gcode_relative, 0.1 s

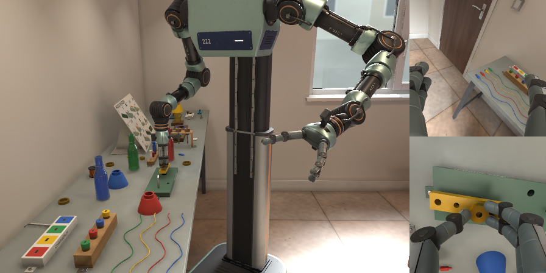R 203 -255 73, 2 2 -100, 75 67 3, 17, tips 0 -18 145, 12 16 146, -12 18 146. L 466 382 301, 88 -37 -29, -28 -91 32, 126, tips 0 75 145, 12 -74 147, -12 -74 147. Base. Camera 1205 618 577, -80 -53 -28, -54 84 -2

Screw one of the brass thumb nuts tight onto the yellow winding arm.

T1 G91 G1 X-0.2 Y0.4 Z-0.1 A-0.1 B-0.3 C-12.6 S2.5
